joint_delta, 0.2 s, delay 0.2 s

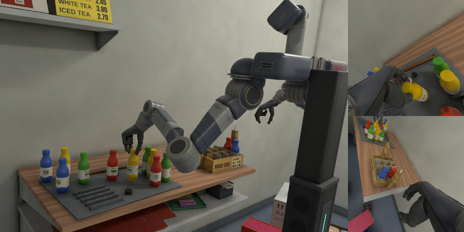R joints 92 63 -59 84 89 -93 -54, 390 -480 250, 0 0 -100, 78 63 0, 38, tips 15 21 124, 24 73 125, 7 73 125, -9 40 66, -21 39 60. L joints 72 49 -75 98 34 -72 25, 520 350 158, 0 0 -100, -98 -18 0, 23, tips 15 -28 124, 24 -67 125, 6 -66 125, -9 -40 59, -21 -39 54. Torso joints 700. Base. Camera -504 1070 564, 72 -67 -19, -67 -74 8

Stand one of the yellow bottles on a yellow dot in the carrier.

R500500500500500500499501t500500500i500499500m500499500r500500499l500500499 L428614591534597385534484t501487496i499507498m500506498r500499497l500499498 B500500500
